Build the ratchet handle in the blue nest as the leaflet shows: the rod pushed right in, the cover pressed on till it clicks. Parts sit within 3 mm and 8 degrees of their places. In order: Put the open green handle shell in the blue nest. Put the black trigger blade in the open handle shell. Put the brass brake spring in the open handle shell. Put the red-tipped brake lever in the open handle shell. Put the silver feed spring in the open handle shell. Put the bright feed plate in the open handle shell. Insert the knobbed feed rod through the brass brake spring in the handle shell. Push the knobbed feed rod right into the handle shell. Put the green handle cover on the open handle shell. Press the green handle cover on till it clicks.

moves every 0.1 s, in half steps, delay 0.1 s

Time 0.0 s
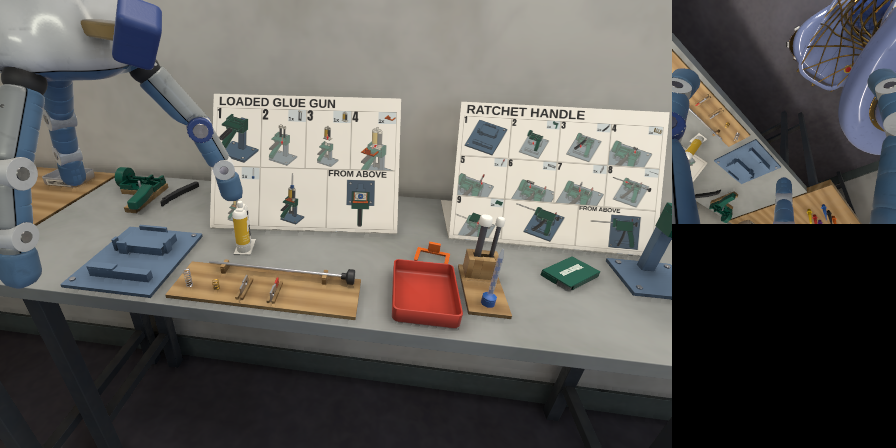C530 R459530315501600500407501464142t500418647i571541647m429541647e419466243

hold
B503498497
B511493488
B521486476
B530480465
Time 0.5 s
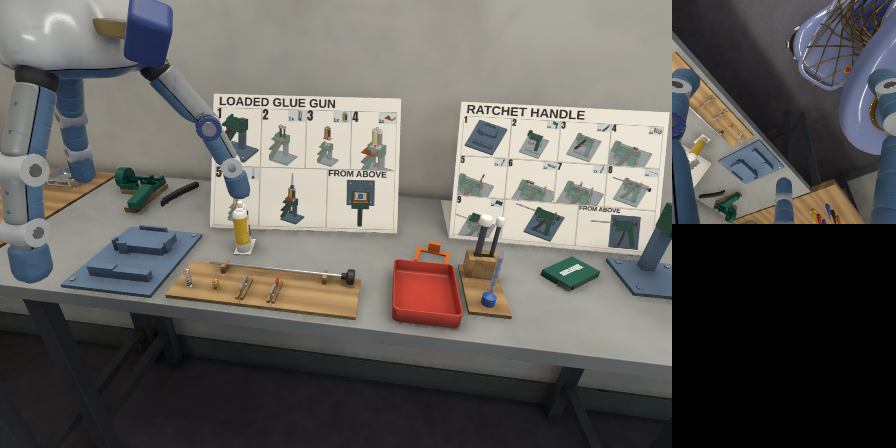C530 R462530318501600501405501468142t500418647i571541647m429541647e420466248

B536475457
B541472451
B543471449
B542471450
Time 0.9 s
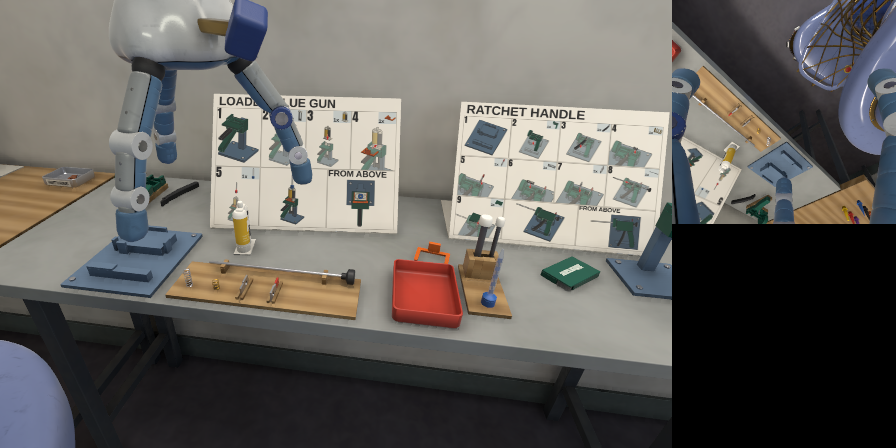C530 R476531330501600500402501482142t500418647i571541647m429541647e424466266

B539473454
B533477461
B525483471
B516490482
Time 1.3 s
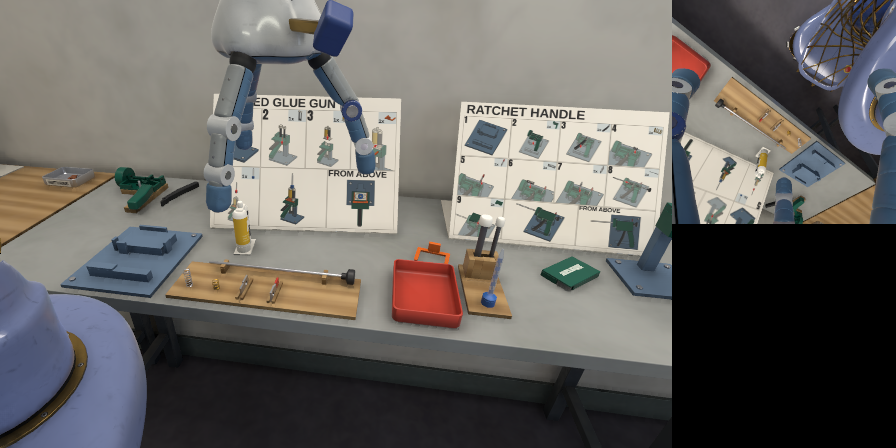C530 R488531338501600500400501494142t500418647i571541647m429541647e429466281

hold
hold
hold
hold
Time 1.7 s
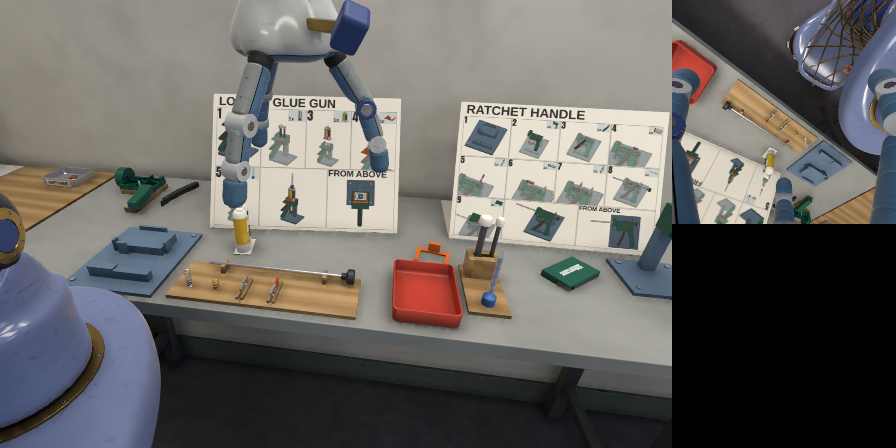C530 R490530338501600500400501495142t500418647i571541647m429541647e429466282

hold
hold
R484508520t500504500i497498500m503498500
R467518541t500509500i492495500m508495500
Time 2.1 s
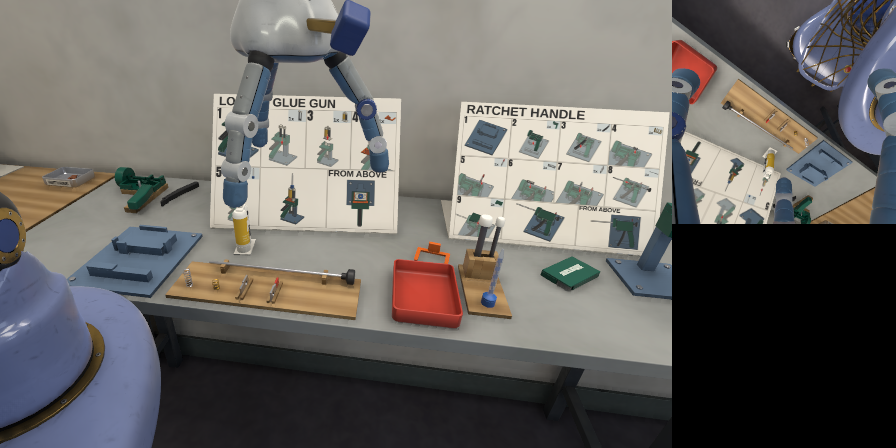C530 R488531340501600500400501495142t500419647i570540647m430540647e429466283

R452526558t500512500i490494500m510494500
R444530568t500510500i491495500m509495500
R440532572t500507500i491495500m509495500
R438532574501498502500t500505500i491495500m509495500
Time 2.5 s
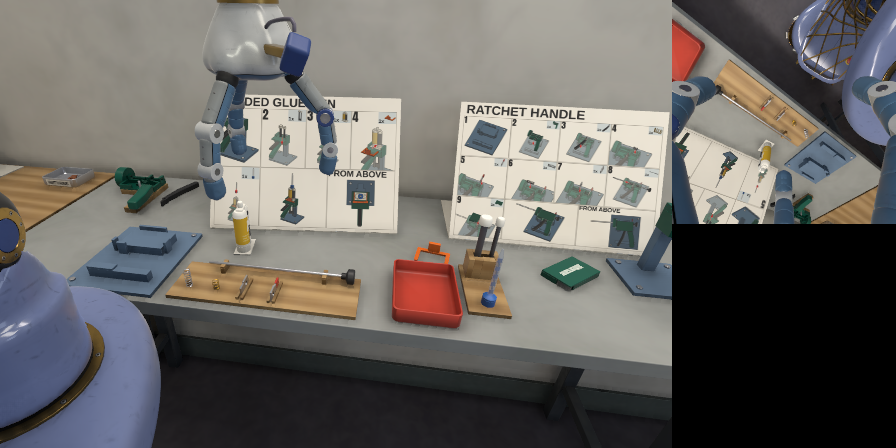C530 R476538354501600499400501495118t500433647i558533647m442533647e429464288

R438532574t500505500i491495500m509495500
R438532574t500506500i491495500m509495500
R436534575t500507500i491495500m509495500
R437534576t500508500i491495500m509495500
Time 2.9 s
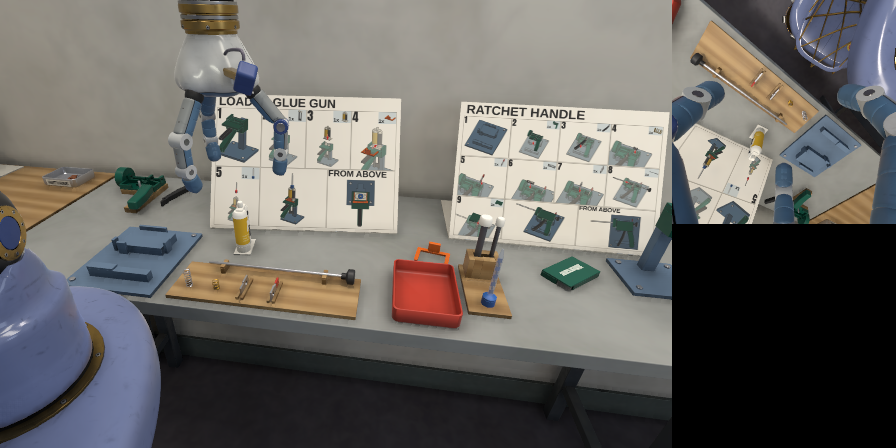C530 R462545370501600499400501494096t500440647i547527647m453527647e428460299

R438532574503498501500t500508500i490494500m510494500
R438532574t500508500i490494500m510494500
R438532574t500508500i491495500m509495500
R439532575t500508500i495497500m505497500
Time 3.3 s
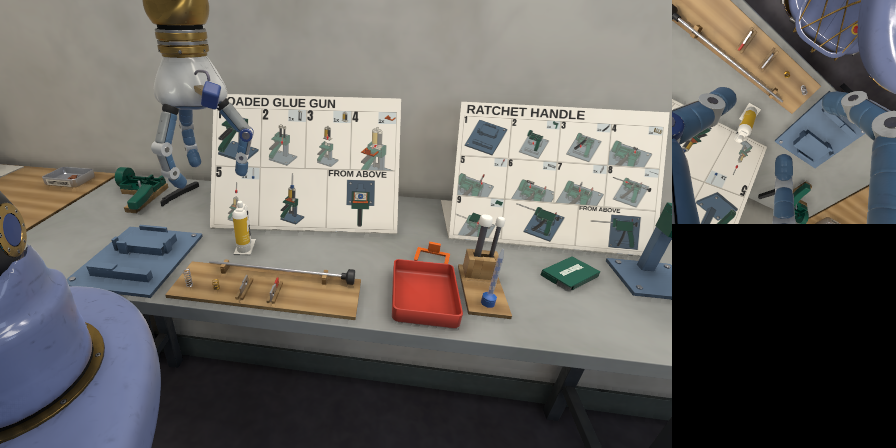C530 R448553386501600499400501493072t500450647i536521647m464521647e425458315

R437532576t500511500
R439532575t500503500i495497499m505497499
R438534574t500509498i486492496m514492496
R438532574501498502500t500504500i500500499m500500499
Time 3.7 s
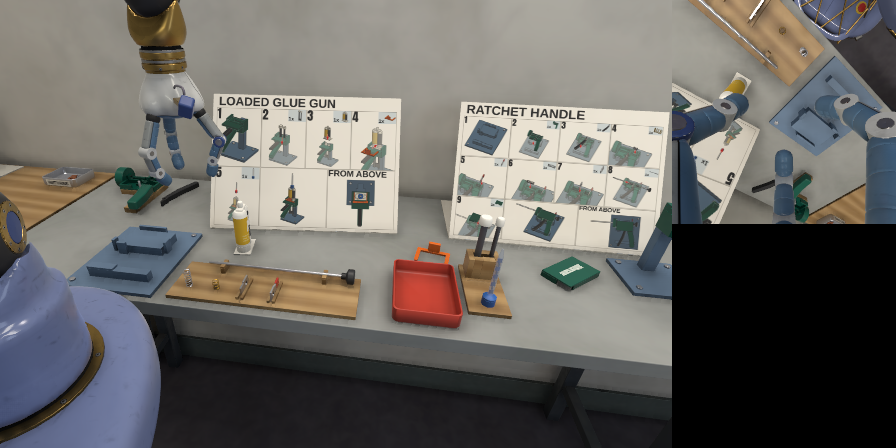C530 R434560402501600499400501493056t500458647i529517646m471517646e417459332

R439532575i504502501m496502501
R439532575
R437534576
R437532576503498501500i501501500m499501500
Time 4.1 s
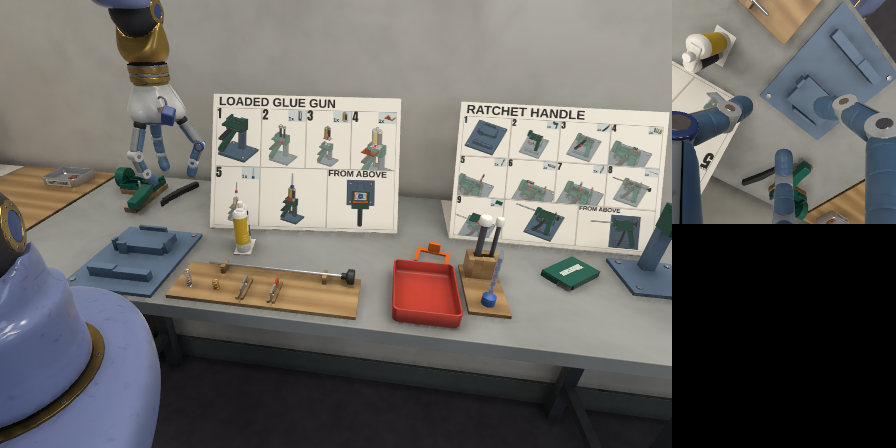C530 R420568418500600499400500492059t500462647i532518647m468518647e408464349

R437532576
R437534576
R437534576
R437532576e462550558
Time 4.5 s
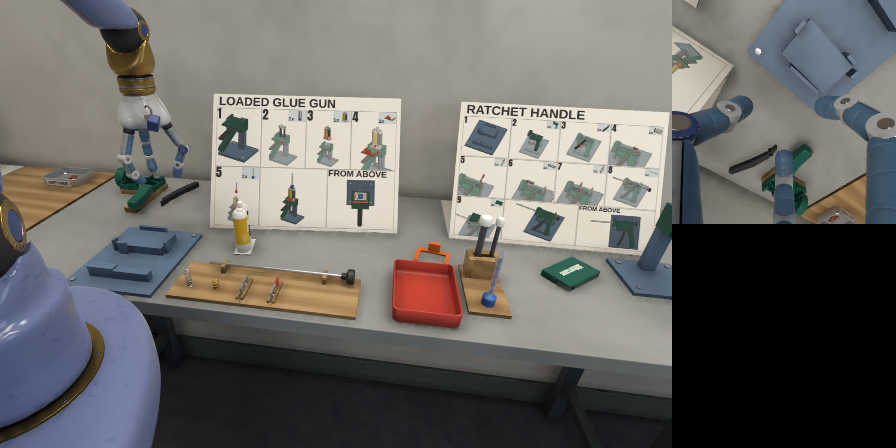C530 R406575434501600499400501492059t500462647i533519647m467519647e401473364

R437532576
R437534576503498501500
R437534576
R436532575
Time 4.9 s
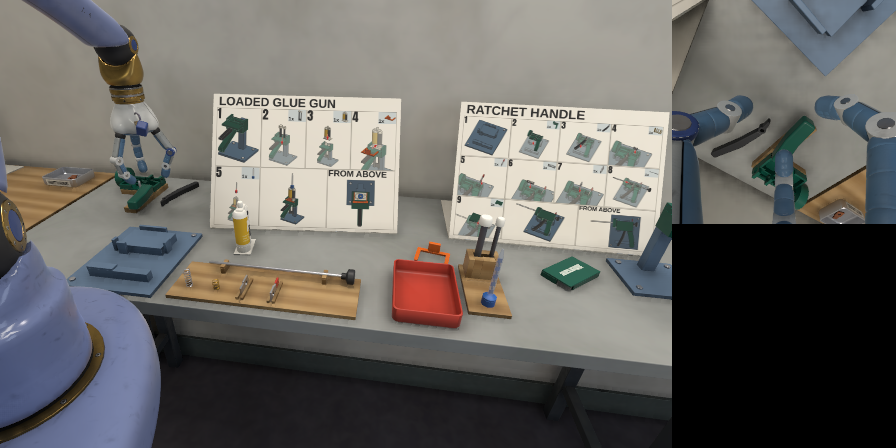C530 R392583450501600499400501491060t500462647i533519647m467519647e393487377

R441530571
R447530565
R457524554
R468516540503498501500
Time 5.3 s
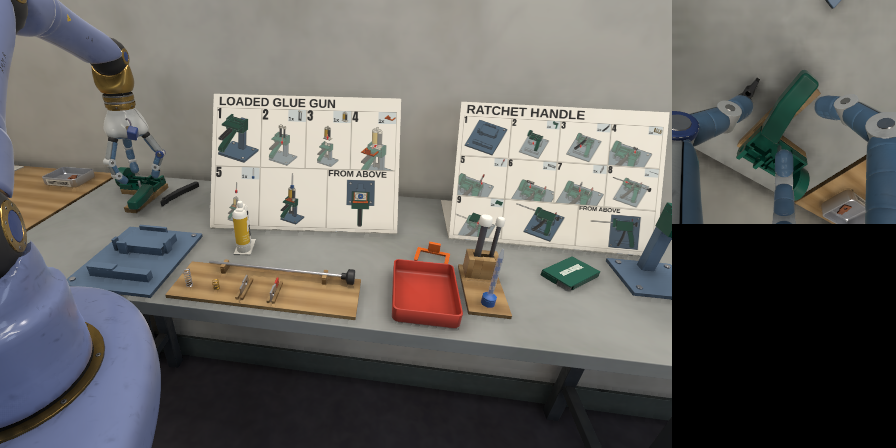C530 R380589464501600499400501491060t500462647i533519647m467519647e390503387

R484508523
R494502509
hold
R500498500501500502500
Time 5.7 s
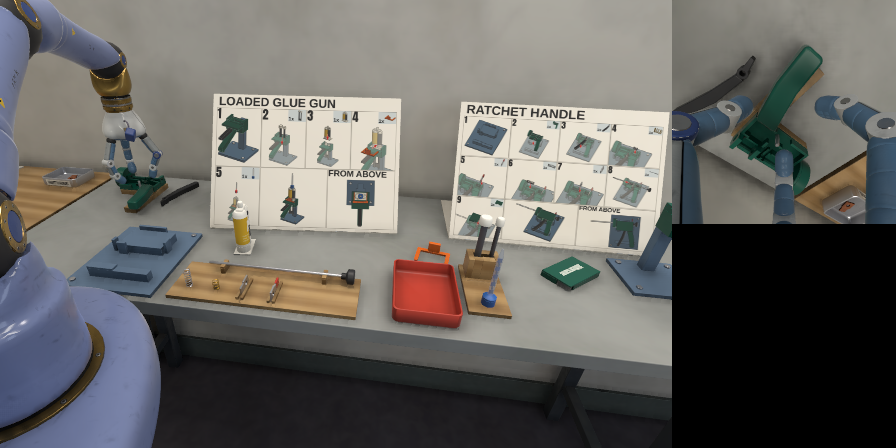C530 R378590467501600500400501490060t500462647i533519647m467519647e389507389

R500502500
R498520501
R496538500
R497542502
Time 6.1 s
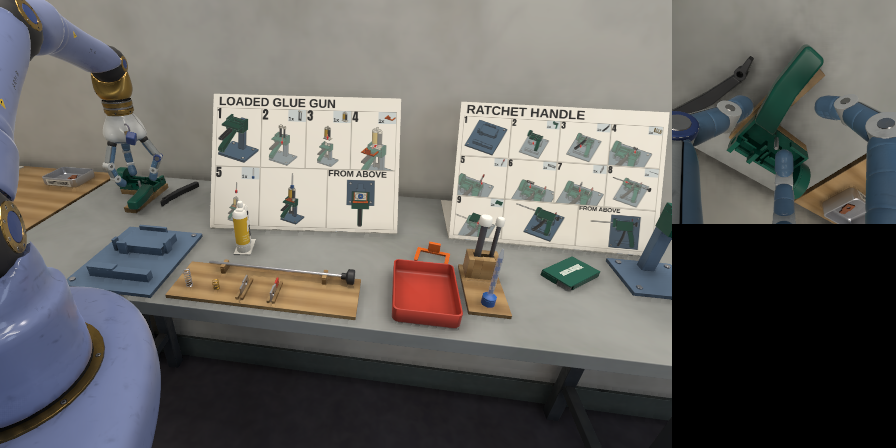C530 R377595467500600500400500490060t500462647i533519647m467519647e389509390

R498536501
R498532501
R500530500
R500516500
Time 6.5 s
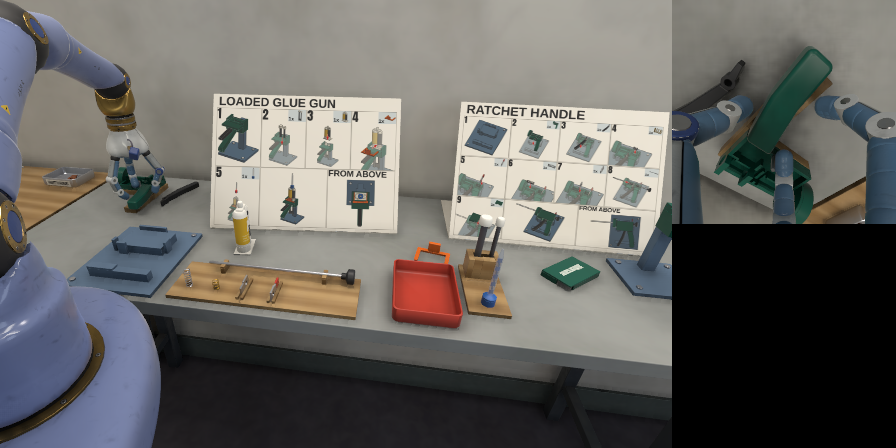C530 R377602467500600500400500490060t500462647i533519647m467519647e389512391

hold
hold
Rt500504500i498498500m502498500
Rt500509500i493496500m507496500
Rt500513500i490494500m510494500
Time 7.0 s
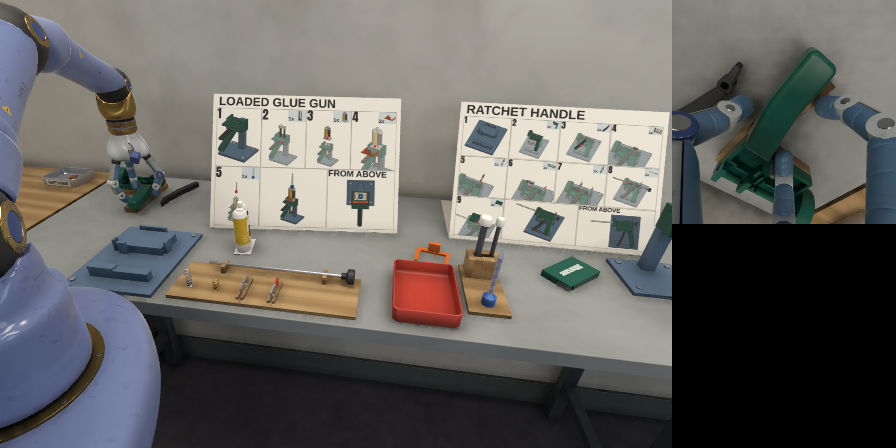C530 R377603467500600500400500490057t500464647i532518647m468518647e389512391

Rt500513500i489494500m511494500
Rt500502499i493496500m507496500
Rt500508496i491494496m509494496
Rt500517491i482488489m517488489
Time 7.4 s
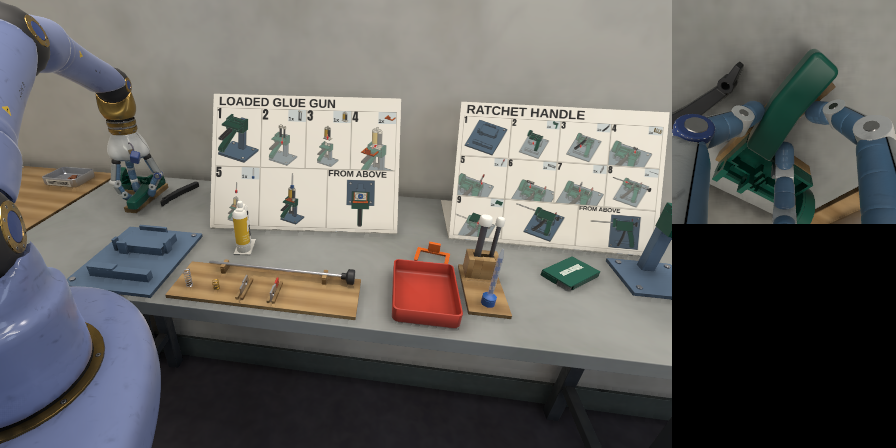C530 R377603467500600500400500490039t500472648i523515647m477514647e389512391

Rt500525488i477484485m523485485
Ri482485488m518485488
Rt500526488i487483491m514484491
Rt500524489i491483493m509483493
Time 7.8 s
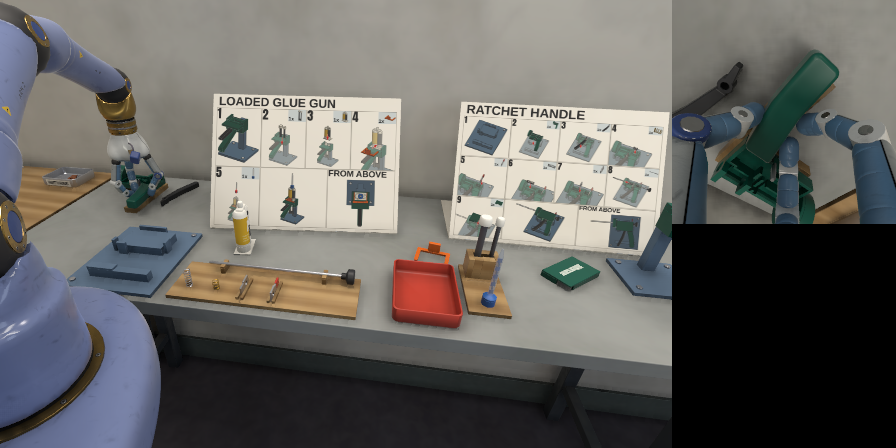C530 R377603467500600500400500490025t500473646i512513642m488513642e389512391

Ri492482493m508483493
hold
Ri492481492m507482492
hold
Rt500525489i494481493m506481493
R503498501
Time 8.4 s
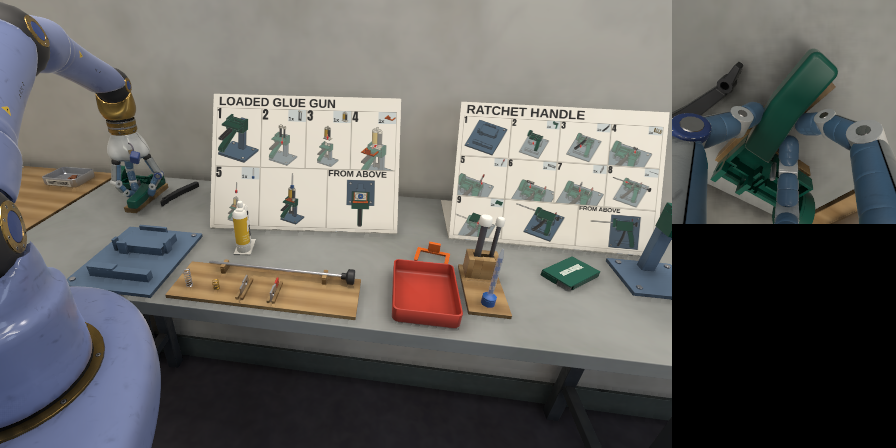C530 R377603467500600500400500490025t500473646i512512643m488512643e389512391

Rt500526488i495481493m505481493
hold
Ri496481493m503481494
hold
R500488500i497480493m502480493e492496495
R500468500
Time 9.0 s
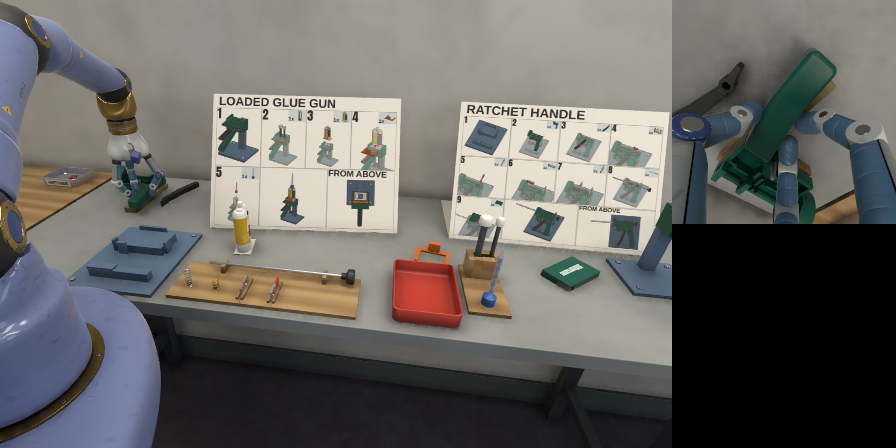C530 R377603467500600500400500490025t500472647i513512643m487512643e388512391

R501454497
R504448495t500527487i498480494m502481494
R505450490
R508454483
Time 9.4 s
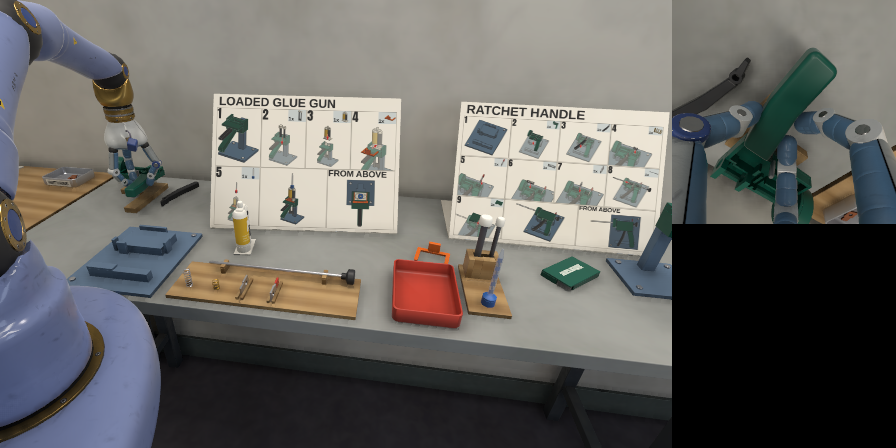C530 R378593466500600500400500490025t500472647i513511643m487511643e389506388

R514460470502500499500
R522466453
R527474435502500499500
R536484419
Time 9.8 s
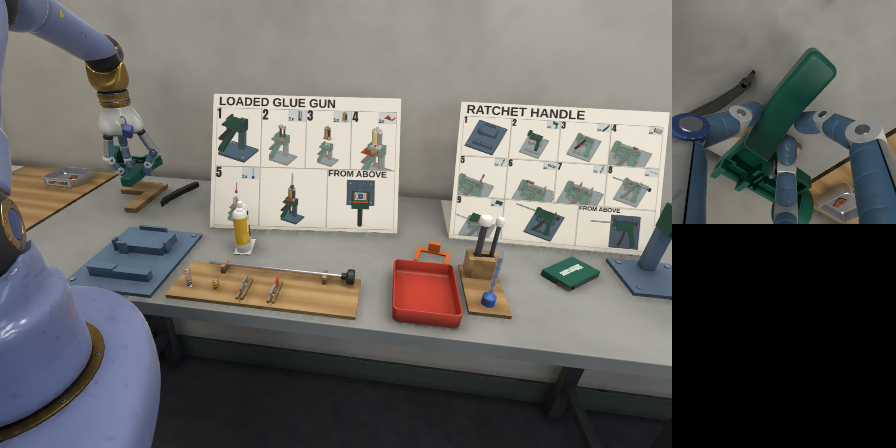C530 R382585458500600502400500490025t500472647i513511643m487511643e389492380

R541490409502500499500
R543496408501500497500e511436436
R542498406501500497500e512446437
R542498406501500497500e519448438
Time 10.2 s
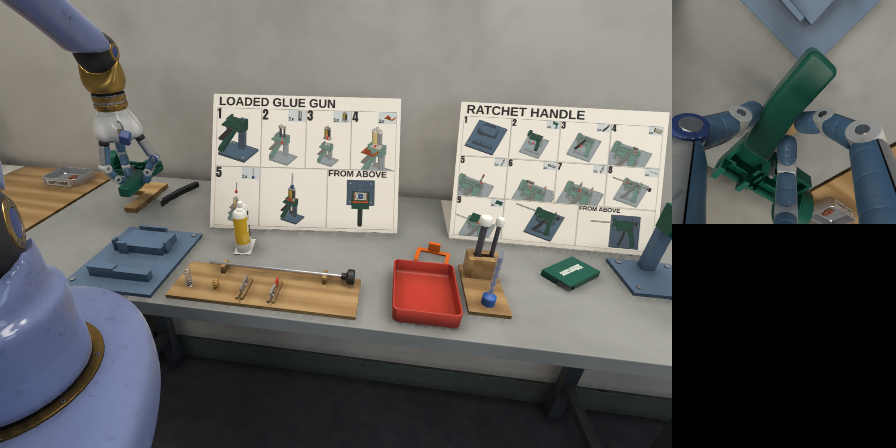C530 R391584439501600504400501491025t500472647i513511643m487511643e393477365

R543498405501500497500e525452439
R543500408502500499500e527456439
R543500408502500499500
R543502408501500497500
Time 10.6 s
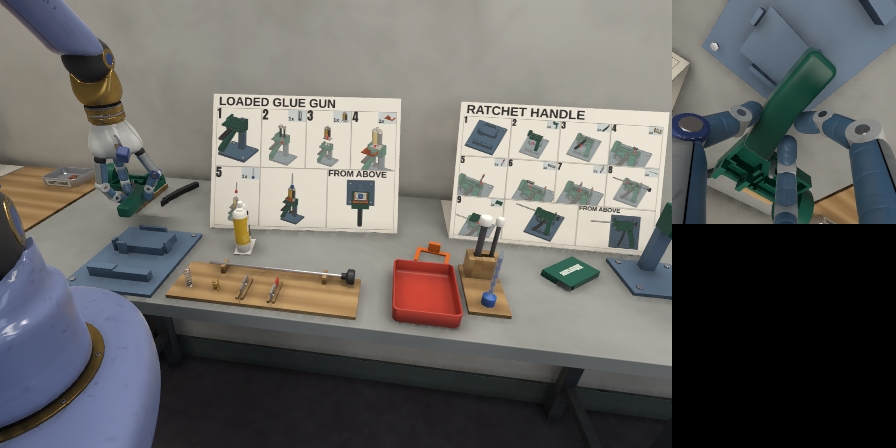C530 R400584418502600506400502491025t500472647i513511643m487511643e400467351

R540512412501500497500t500528486i499481494m501481494
R538526418502500496500
R527536439
R514540470
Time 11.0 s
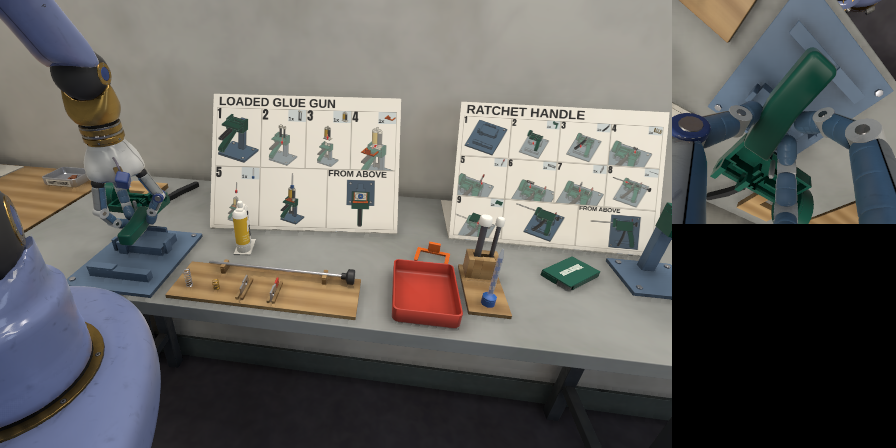C530 R409588400503600508401504490025t500472647i513511643m487511643e405463343

R505532490500502500500
hold
R502500499
hold
